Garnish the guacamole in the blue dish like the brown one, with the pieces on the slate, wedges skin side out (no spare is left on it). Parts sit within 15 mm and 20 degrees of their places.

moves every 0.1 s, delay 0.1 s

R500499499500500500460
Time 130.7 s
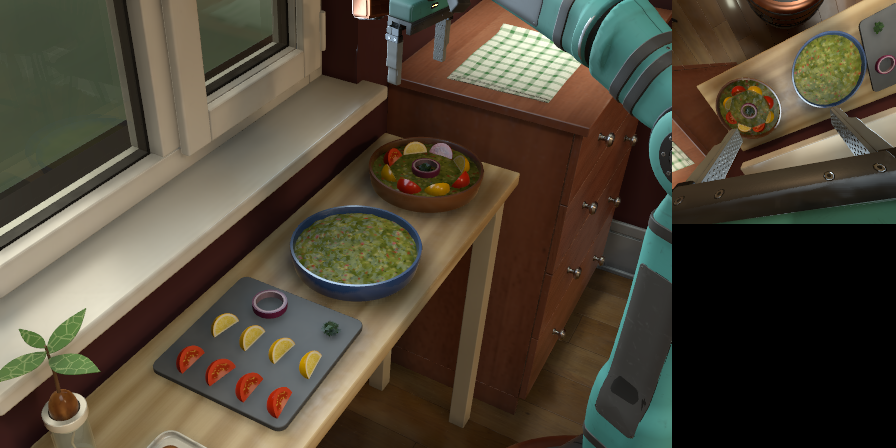C537 R534641545500600500433500426110

R500500497500500500460
R499501495500500500460
R495506487500499500465
R489511477
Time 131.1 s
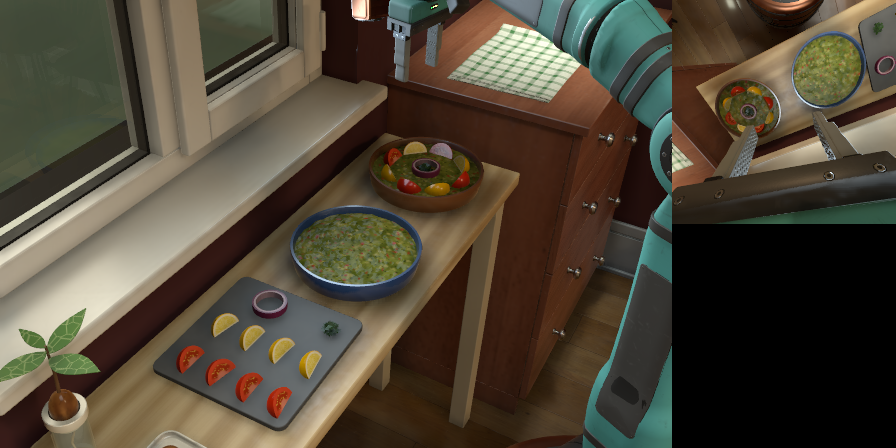C537 R534642544500600500433500426048

R483519465500498500500
R479524455
R477529451500498500500
R476531449500498501500
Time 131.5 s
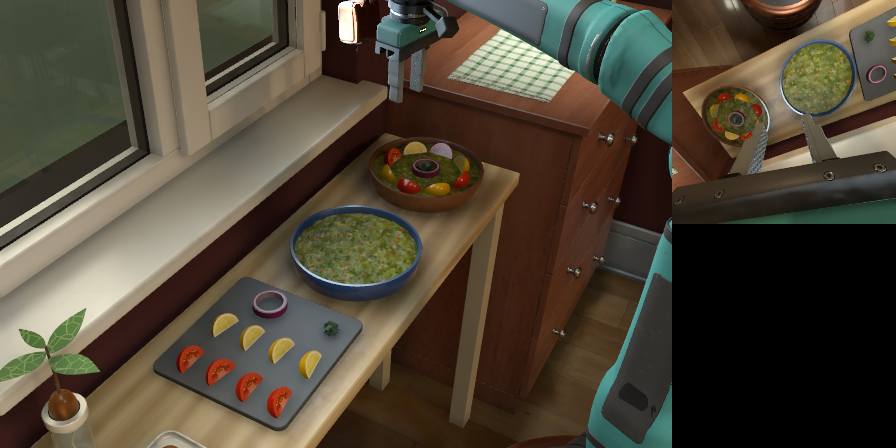C537 R526651529501600500434500425044

R476534449500497501500
R476536449
R475539449500498500500
R475542449500498500500
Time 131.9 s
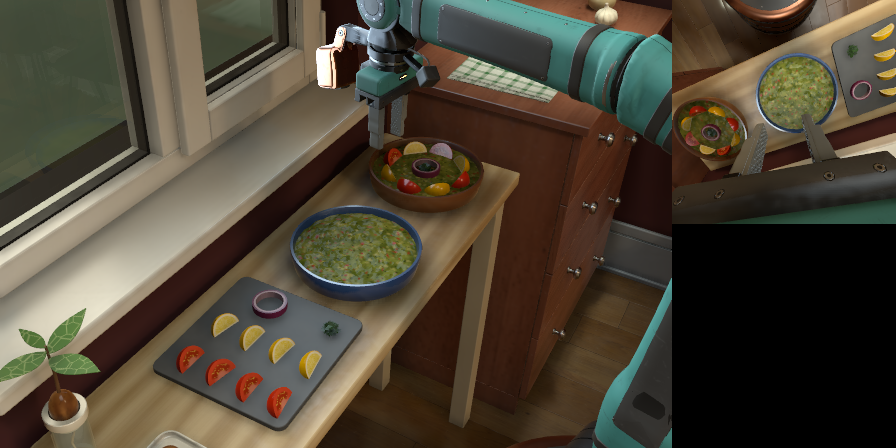C537 R519662514500600500436501423044

R475545449500497500500
R476548449
R476550449499498501500
R476553449499498501500
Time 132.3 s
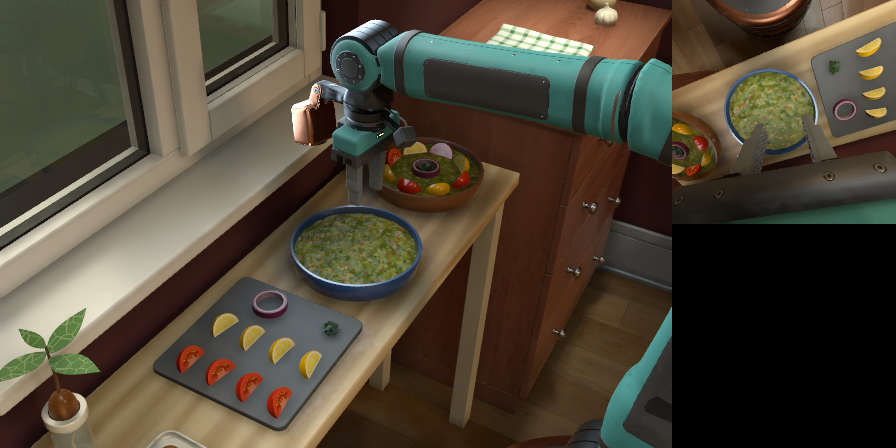C537 R509680495501600501439501421044

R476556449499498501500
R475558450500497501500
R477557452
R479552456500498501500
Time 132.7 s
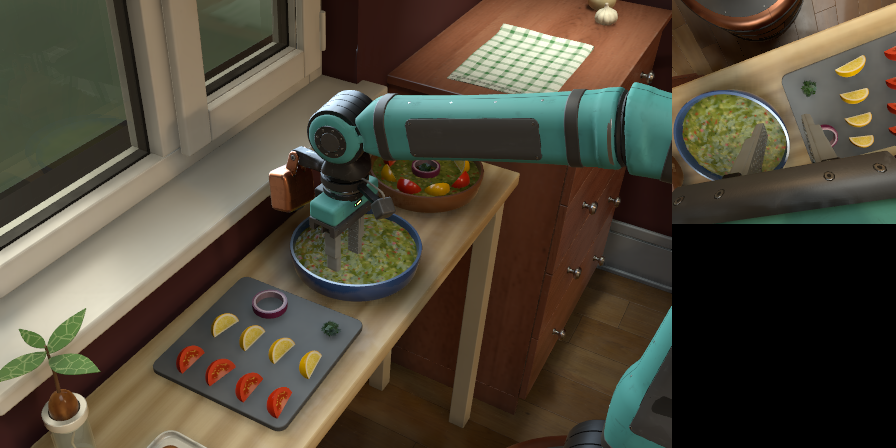C537 R501700478501600501441501419044

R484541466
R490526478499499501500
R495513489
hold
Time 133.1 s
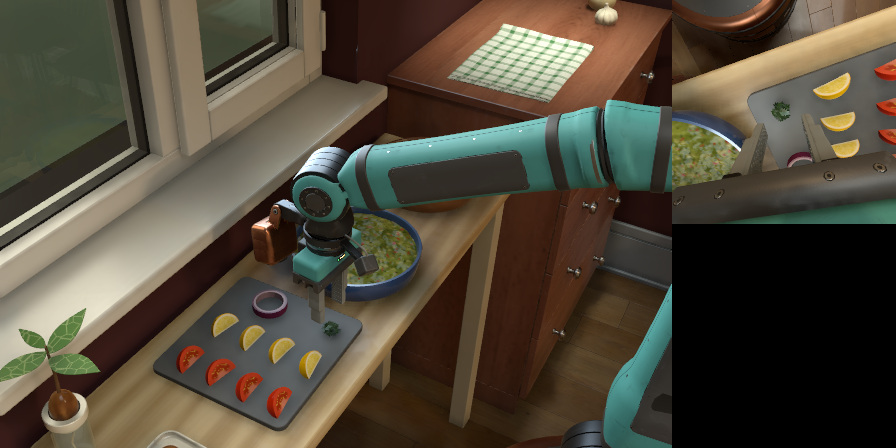C537 R498709471500600500442500419044

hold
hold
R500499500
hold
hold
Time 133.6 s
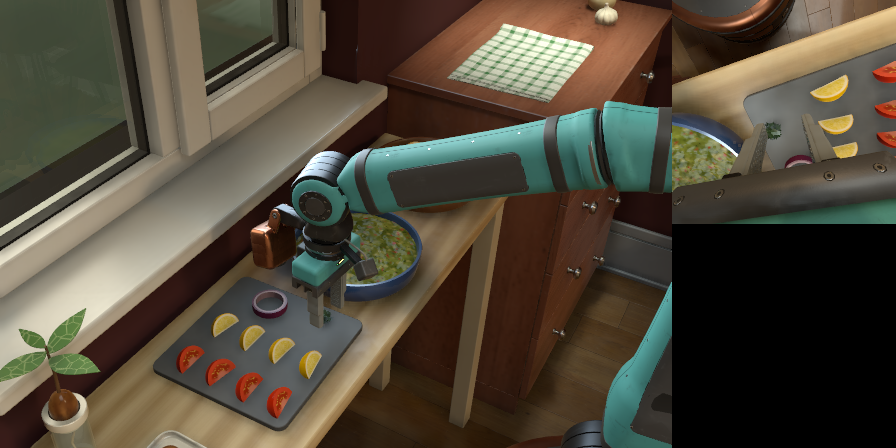C537 R497709470500600500442500419044

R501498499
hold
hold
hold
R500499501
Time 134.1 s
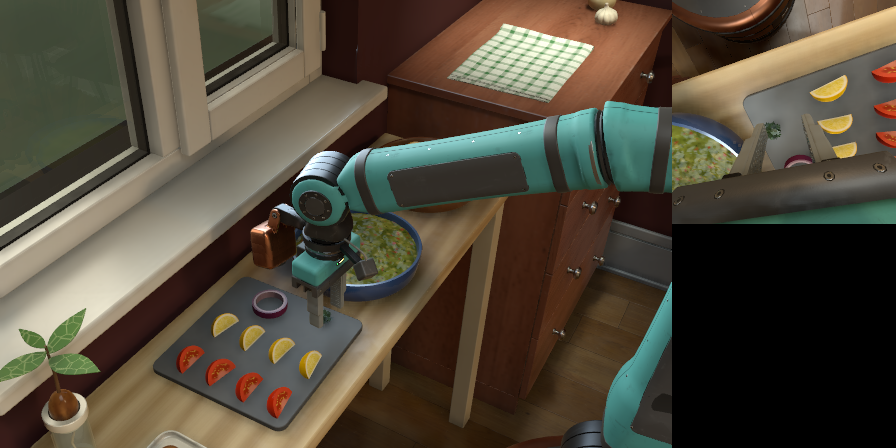C537 R497709470500600500442500419044

R500499506
R498500511
R497502518
R496506522
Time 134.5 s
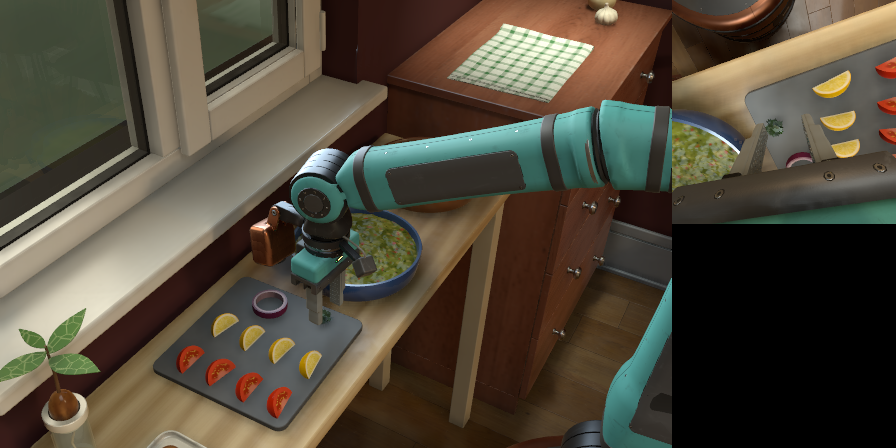C537 R497709473500600500442500419044

R497512519
R498517514
R499520506
R500519503501500500497
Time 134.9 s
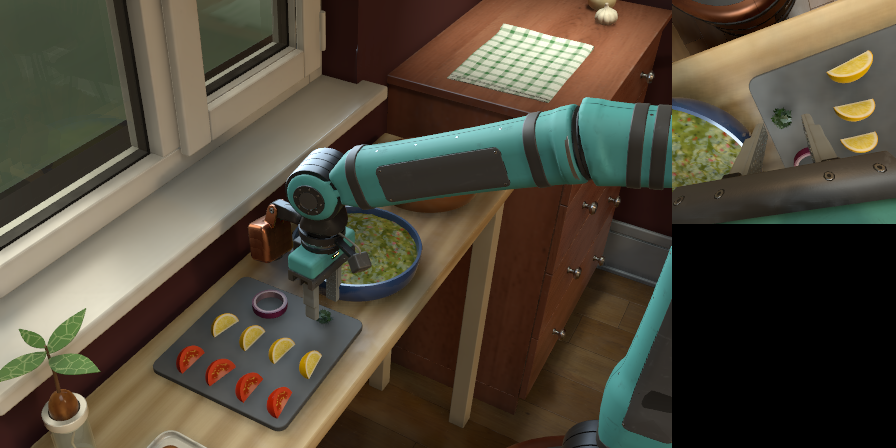C537 R496714479500600500442500419044

R501515501500500500496
R501510500500500500497
hold
R501502499500500500497
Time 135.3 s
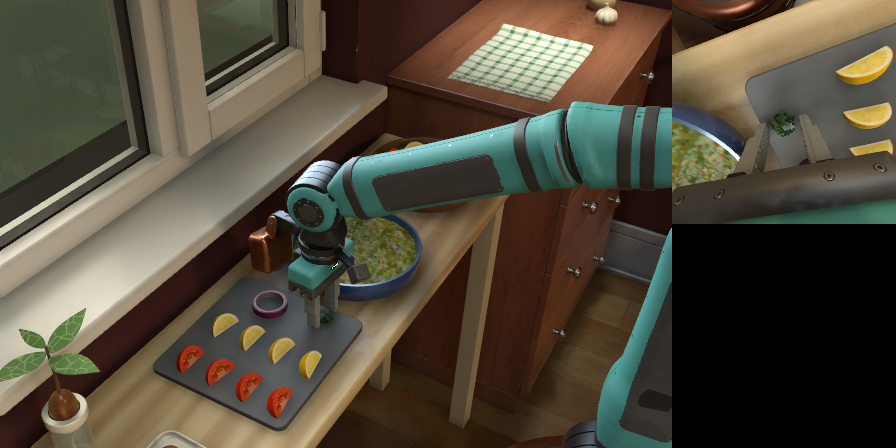C537 R496719479500600500442500419038

hold
R501499500500500500497
R501499500
hold
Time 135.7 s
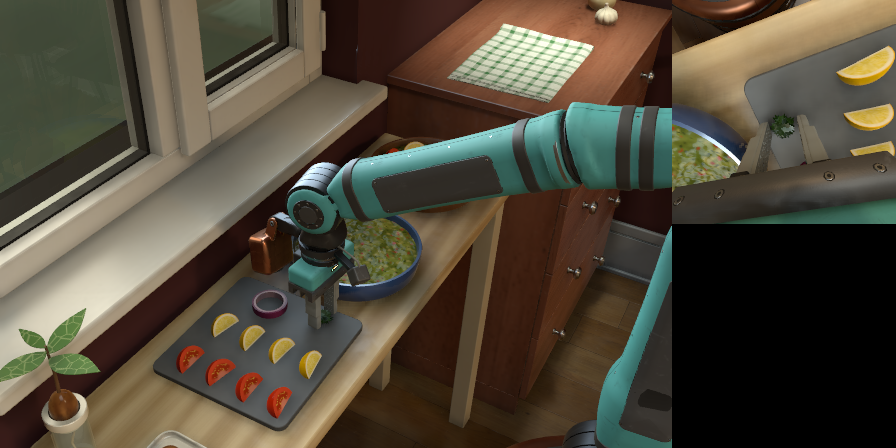C537 R496719479500600500442500419033

hold
R501499500500500500497
R501499500500500500496
R501499500500500500508
hold
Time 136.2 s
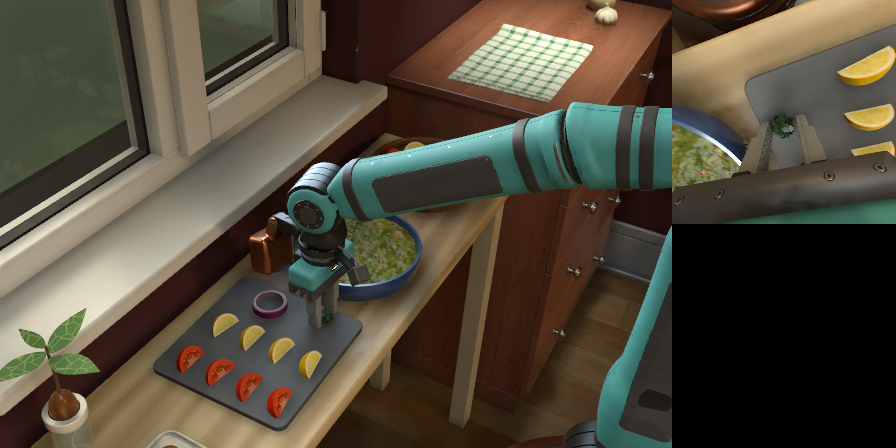C537 R496719479500600500442500419030

R501499499500500500508
hold
hold
R501499500
R501499500500500500508
